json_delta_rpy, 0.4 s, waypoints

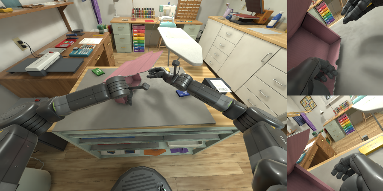R 657 -143 107, 36 87 -34, 92 -39 -3, 36, tips 15 21 124, 21 72 125, 4 72 125, -13 74 122, -28 75 110. L 523 -7 41, 3 -8 -100, -100 6 -3, 60, tips 15 -9 125, 22 -85 126, 7 -84 125, -13 -85 121, -27 -87 109. Base. Head -9 39. Camera 154 -16 468, 66 -12 -74, -16 -99 2

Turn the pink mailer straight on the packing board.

{"right": {"position": {"x": 42.5, "y": 59.1, "z": -29.3}, "rotation": {"roll": 1.4, "pitch": -0.1, "yaw": -4.0}, "thumb": {"thumb_x": 0.1, "thumb_y": -0.7, "thumb_z": 0.1}, "index": {"index_x": 0.0, "index_y": 0.7, "index_z": 0.0}, "middle": {"middle_x": 0.0, "middle_y": -0.1, "middle_z": 0.0}, "ring": {"ring_x": 0.0, "ring_y": -0.1, "ring_z": 0.0}, "little": {"little_x": 0.0, "little_y": 0.7, "little_z": 0.0}}, "left": {"position": {"x": -1.8, "y": 1.9, "z": -9.5}, "rotation": {"roll": -0.9, "pitch": 1.9, "yaw": -0.6}, "grip": 0.60, "thumb": {"thumb_x": 0.1, "thumb_y": -0.4, "thumb_z": -0.5}, "index": {"index_x": 0.1, "index_y": 3.4, "index_z": 0.0}, "middle": {"middle_x": -2.0, "middle_y": 0.6, "middle_z": 0.2}, "ring": {"ring_x": 0.1, "ring_y": 0.3, "ring_z": 0.0}, "little": {"little_x": -0.1, "little_y": 0.1, "little_z": 0.0}}, "base": {"forward": 0.0, "left": 0.2, "turn_left": 0.0}}
